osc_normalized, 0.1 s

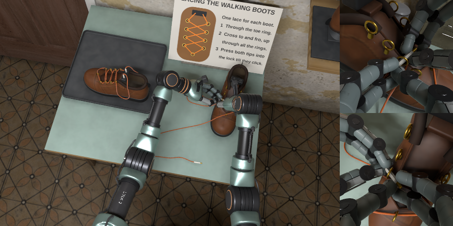R 719 24 867, 33 28 -90, 53 -85 -7, 0, tips 0 -7 145, 12 8 146, -12 2 145. L 730 62 855, 21 -82 -53, -91 -36 21, 0, tips 0 2 146, 12 -5 147, -12 -2 147. Base. Camera 131 58 2144, 34 11 -93, 34 -94 1

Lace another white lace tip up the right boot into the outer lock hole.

[0.000, 0.000, 0.000, 0.000, 0.000, 0.000, 0.99, 0.000, 0.000, 0.000, 0.000, 0.000, 0.000, 0.000, 0.000, 0.000, 0.000, 0.000, 0.000, 0.000, 0.000, 0.000, 1.00, 0.000, 0.000, 0.000, 0.000, 0.000, 0.000, 0.000, 0.000, 0.000, 0.000, 0.000, 0.000]
